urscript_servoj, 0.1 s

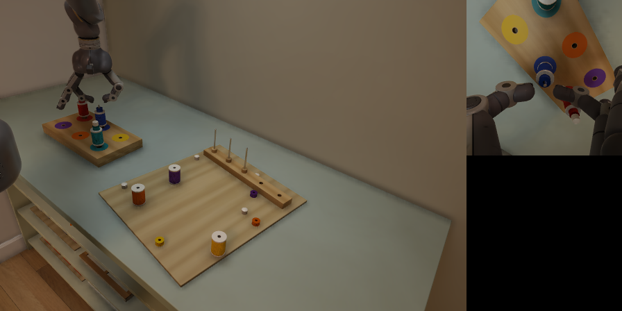R joints -19 60 18 76 -36 56 -104, 634 330 134, 1 0 -100, -67 75 -1, 25, tips 0 -26 157, 30 108 170, 0 23 160, -30 104 172. Torso joints 897. Base. Camera -55 -521 606, 76 37 -53, 49 -87 8
servoj([-0.3285, 1.0394, 0.3159, 1.3216, -0.6364, 0.9740, -1.8083])
rq_move(213)
set_thumb([0.000, -0.026, 0.157])
set_index([0.030, 0.108, 0.170])
set_middle([0.000, 0.023, 0.160])
set_ring([-0.030, 0.104, 0.172])
set_torso([0.897])
set_base([0.000, 0.000, 0.0000])

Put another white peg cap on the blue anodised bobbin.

servoj([-0.2740, 0.9457, 0.3306, 1.4053, -0.6285, 0.9912, -1.8454])
set_thumb([0.000, -0.025, 0.157])
set_index([0.030, 0.119, 0.161])
set_middle([0.000, 0.022, 0.160])
set_ring([-0.030, 0.120, 0.161])
set_base([0.000, 0.000, -0.0001])
